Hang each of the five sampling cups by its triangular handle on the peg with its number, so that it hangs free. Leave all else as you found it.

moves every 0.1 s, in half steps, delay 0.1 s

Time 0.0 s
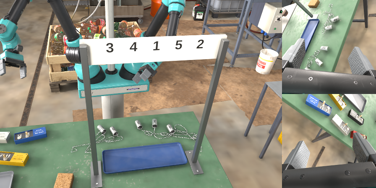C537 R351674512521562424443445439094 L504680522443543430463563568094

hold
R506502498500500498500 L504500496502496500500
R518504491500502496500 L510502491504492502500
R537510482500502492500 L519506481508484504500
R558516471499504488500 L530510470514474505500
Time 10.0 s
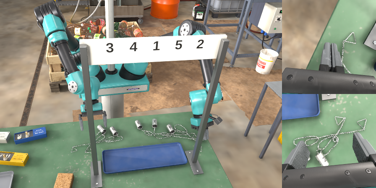C537 R455707460514582445403500476094 L587723461521587455409501458001

L504514496500520502510
L502508498498510500509
L502504500498502500500
hold
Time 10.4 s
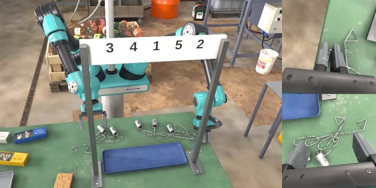C537 R455707460514582445403500476094 L588725460513587452403501475009

L500502500
L498492500
L496480502498500500540
L485470513498496498540
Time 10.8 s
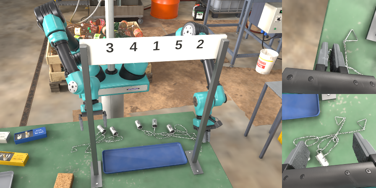C537 R455707460514582445403500476094 L588725460513586451403500475009

L471472526500492498540
L456482539500488500540
L450496545502488502533
L458498538502490502500
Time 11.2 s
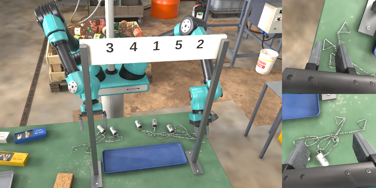C537 R455707460514582445403500476094 L583719464516586451404501471031

L473500526502492502500
L487500513502496500500
hold
hold
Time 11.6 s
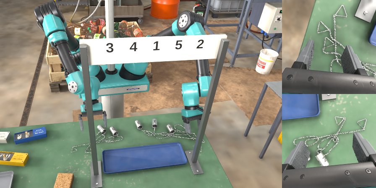C537 R455707460514582445403500476094 L575719471518586453407500464060

hold
L502502496500500500460
L506502494500500500460
L513506487498500500460
L517512483498500500465
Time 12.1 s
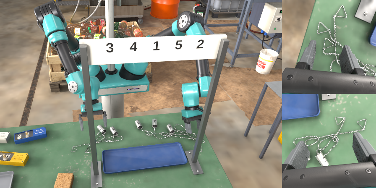C537 R455707460514582445403500476094 L576719470518587453407500464048

L519520483
L517522485
L511524489502498500500
L506520494
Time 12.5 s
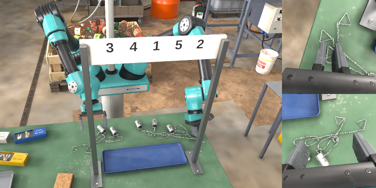C537 R455707460514582445403500476094 L580723467518586453407500464013

L504512496
L502510498
L502510498500500500487
hold
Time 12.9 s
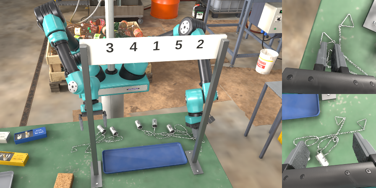C537 R455707460514582445403500476094 L580725466518587454407500464013

hold
L504510500
hold
hold
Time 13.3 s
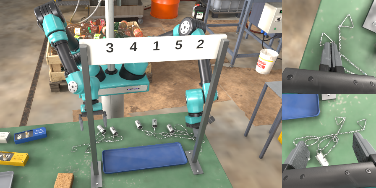C537 R455707460514582445403500476094 L580725466518587453407500464001

L502504500
L502498502
L502490504500490500500
L500482508500478500500
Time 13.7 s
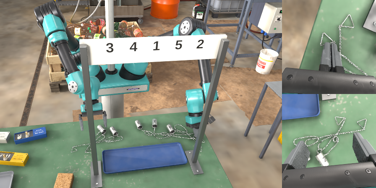C537 R455707460514582445403500476094 L580725466518587454407500464001

L499484514500462498500
L501492522500448498500
L503496526500438498500
L504496528500432498500
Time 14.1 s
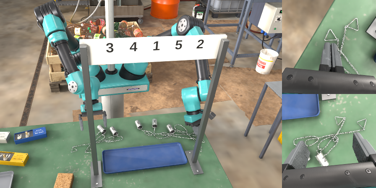C537 R455707460514582445403500476094 L580722469529587460420500441001

L502498528500430498500
L502498528500428500500
L502500528500428500500
L502502528502430498500
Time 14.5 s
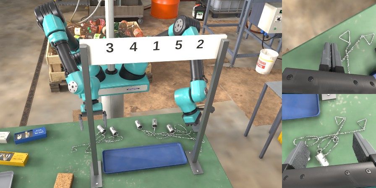C537 R455707460514582445403500476094 L581722475544587476453500412001

L502508528502432498500
L499514526502438500500
L501514518500456500500
L500512508500476500510
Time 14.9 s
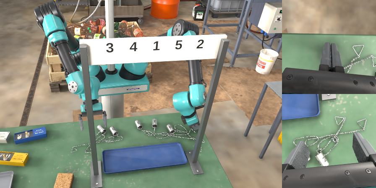C537 R455707460514582445403500476094 L581724481550587504508500400001

L500508504500490500509
L500502502
hold
hold
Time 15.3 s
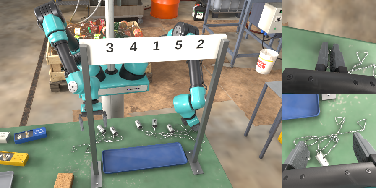C537 R455707460514582445403500476094 L581725483549587509519500402009

L500492500
L500482500498500500540
L496474496491502511540
L492476494483504525540
L490486493478504541537
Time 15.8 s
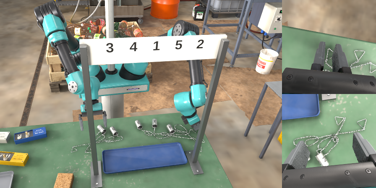C537 R455707459514582445403500476094 L581722482546588506519497402023

L485496489475504555500
L487498489479504551500
L491498490486502535500
L496500494493502520500
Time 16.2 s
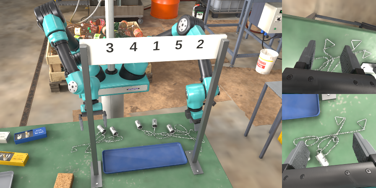C537 R455707460514582445403500476094 L578720480515598491518488402059

hold
L500502500498500502500
hold
L500500500
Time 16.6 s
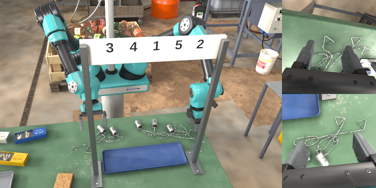C537 R455707460514582445403500476094 L578720479506599488519487403060

L500500500500500500477
L502500500502500500500
L504504500506500502500
L508512500510500505500
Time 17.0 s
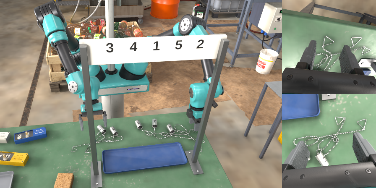C537 R455707460514582445403500476094 L578720479506599488519487403047

L512522499514500507500
L512530497514500505500
L506536498512500503500
L502530500508500504500
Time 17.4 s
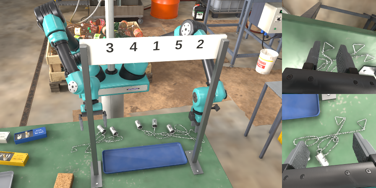C537 R455707460514582445403500476094 L580724479502600497519497402037

L500520500
hold
hold
L500506502
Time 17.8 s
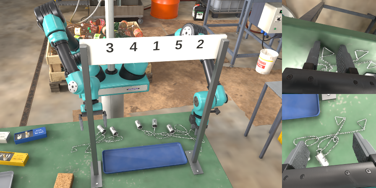C537 R455707460514582445403500476094 L580727479500600500519500402037

L502504502
L502506502
L502510500
L502510500502500498494
L502510502
L502510504502500498494
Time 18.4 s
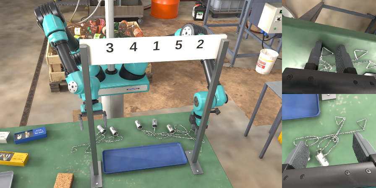C537 R455707460514582445403500476094 L580727479500600500519500402032

hold
L500510504502500500494
hold
L500510504504500498500
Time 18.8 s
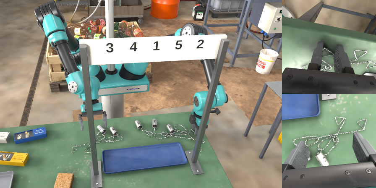C537 R455707460514582445403500476094 L581727479500600499519499402026

hold
L500510504502500498494
hold
hold
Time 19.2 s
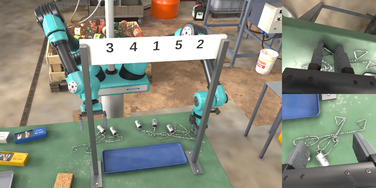C537 R455707460514582445403500476094 L581727479500600499520499402026

L498500500500506496500
L494484496494510492500
L475456481483520485500
L458428468475530477500
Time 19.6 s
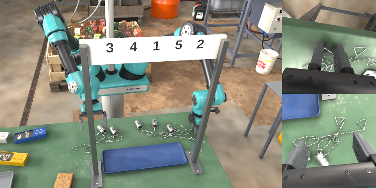C537 R455707460514582445403500476094 L580725478504600496514495401026

L433406456466540470500
L415390449460546464500
L401382451458550458500
L400386464460548458500
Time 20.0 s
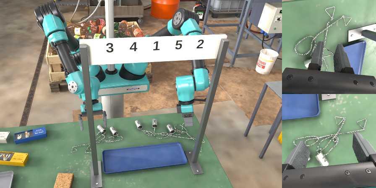C537 R455707460514582445403500476094 L564704468522591466479470407026

L397384478460546458500
L397384490461544456500
L398382506461544454500
L401384522463542454500
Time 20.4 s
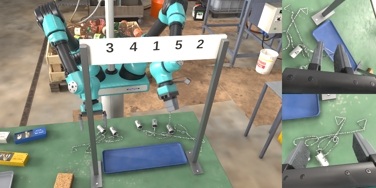C537 R455707459514582445403500476094 L541679465530567432438460432026

R500500500 L402384538463540454500
L405384549465536454500
L407380563463532454500
L416382567461528456500
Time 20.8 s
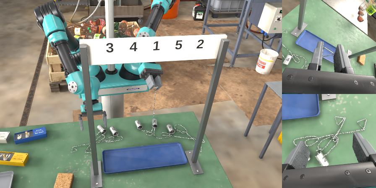C537 R455707459514582445403500476094 L522657472526540412413469460026

L433388560461520456500
L453398549462510460500
L474410530464502466500
L489422513468496474500
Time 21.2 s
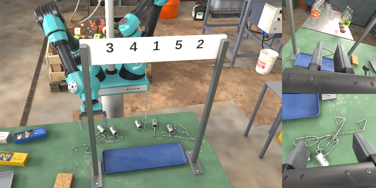C537 R455707460514582445403500476094 L506630486519502402402494481026

L498434502475494485500
L502438500480494493500
L504440496482496499500
L502442494486498503500
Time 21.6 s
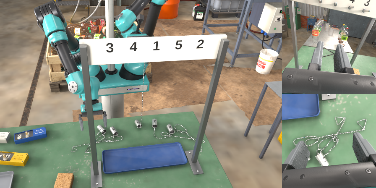C537 R455707460514582445403500476094 L505615487522483404402500478026

L503440490488498503500
L501440488488500501500
L501440488488500501500
L501442488488500501500
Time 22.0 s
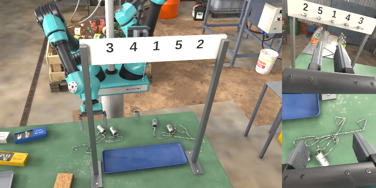C537 R455707459514582445403500476094 L506602485522475406403496478026

L501446486488500499500
L501450486490500499500
L501462486492500498500
L499476486494500496500
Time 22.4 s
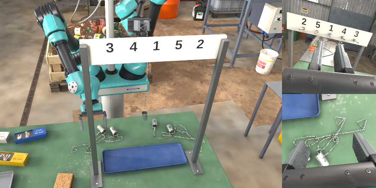C537 R455707459514582445403500476094 L506591482523467408403495478026

L499488486
L501496488500500494500
L501500488500500494500
L501500488500500496500
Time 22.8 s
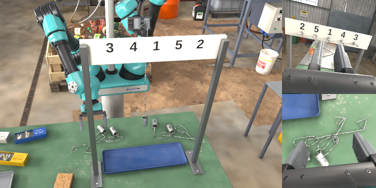C537 R455707459514582445403500476094 L506589479521465409402498478026

L499500490500500496500
L500500494
hold
hold
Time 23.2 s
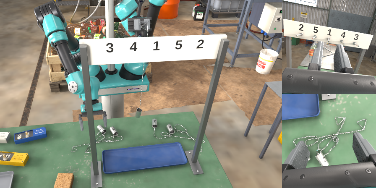C537 R455707459514582445403500476094 L506589477521464409402500478026

hold
hold
hold
hold
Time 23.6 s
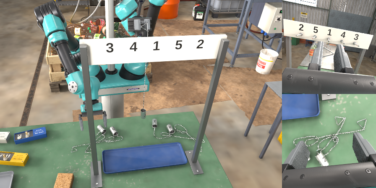C537 R455707459514582445403500476094 L506589477521464409402500478026

hold
hold
hold
hold
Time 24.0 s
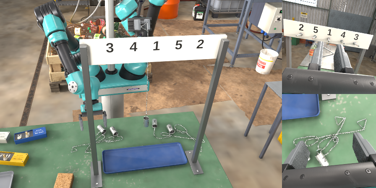C537 R455707459514582445403500476094 L506589477521464409402500478026

hold
hold
hold
hold
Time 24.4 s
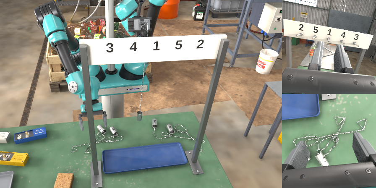C537 R455707459514582445403500476094 L506589477521464409402500478026

hold
hold
hold
hold
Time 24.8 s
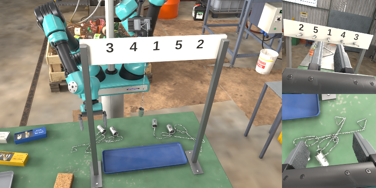C537 R455707459514582445403500476094 L506589477521464409402500478026

hold
hold
hold
hold
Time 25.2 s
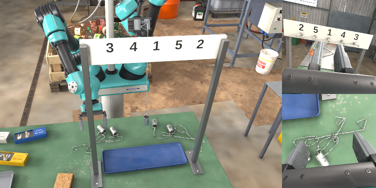C537 R455707459514582445403500476094 L506589477521464409402500478026

hold
hold
hold
hold
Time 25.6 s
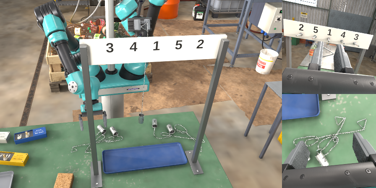C537 R455707459514582445403500476094 L506589477521464409402500478026

hold
hold
hold
hold
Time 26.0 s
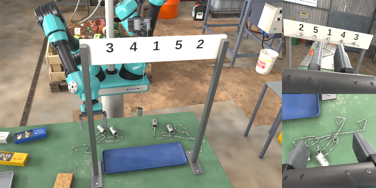C537 R455707459514582445403500476094 L506589477521464409402500478026

hold
hold
hold
hold
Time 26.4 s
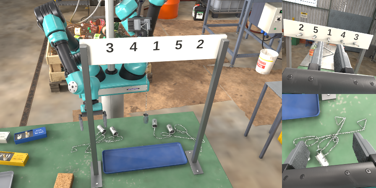C537 R455707459514582445403500476094 L506589477521464409402500478026

hold
hold
hold
hold
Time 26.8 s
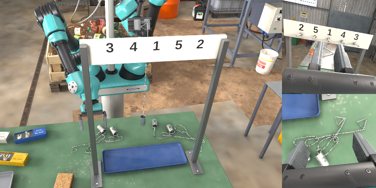C537 R455707459514582445403500476094 L506589477521464409402500478026

hold
hold
hold
hold
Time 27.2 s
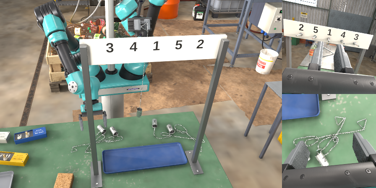C537 R455707459514582445403500476094 L506589477521464409402500478026

hold
hold
hold
hold
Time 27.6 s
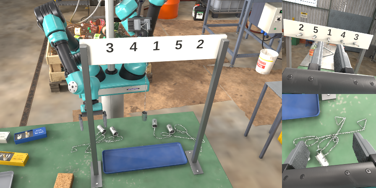C537 R455707459514582445403500476094 L506589477521464409402500478026

hold
hold
L494500492502500500500
L487500483504500500500
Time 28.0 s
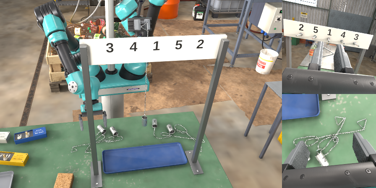C537 R455707459514582445403500476094 L506589477521464409402500478026

L474502467506502500500
L465502454508502500500
L459504446510502499500
L457504444512504501500
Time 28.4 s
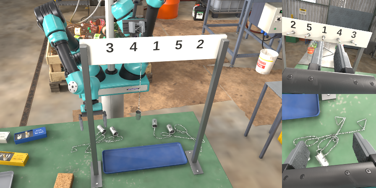C537 R455707459514582445403500476094 L500589469520469407402501479026

L457504446510504501500
L457504444510502501500
L459502444510502501500
L457502444510502501500
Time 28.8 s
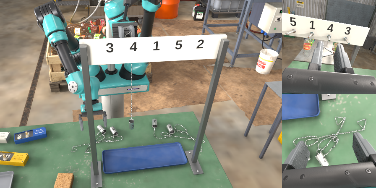C537 R455707460514582445403500476094 L491590457518477404402502481026

L457504444508502502500
L457504444506502502500
L459504446506502502500
L461504450506500504500
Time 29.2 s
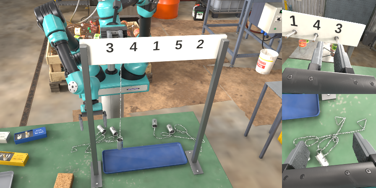C537 R455707459514582445403500476094 L481591445517483403402501482026

L472502462504500504500
L483500479
L491500490
L496502496502500500500
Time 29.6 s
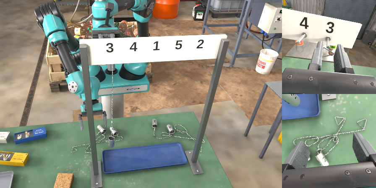C537 R455707459514582445403500476094 L476591438517486403402500482026

hold
L502500500500500500500
hold
hold
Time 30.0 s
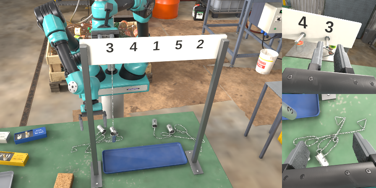C537 R455707459514582445403500476094 L475591438517487402402500482026

hold
hold
hold
L500498496
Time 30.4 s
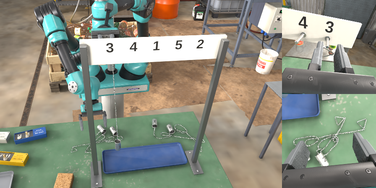C537 R455707459514582445403500476094 L476591438517486402402500482026

L500496492
L501496488
L501498486
L501500482
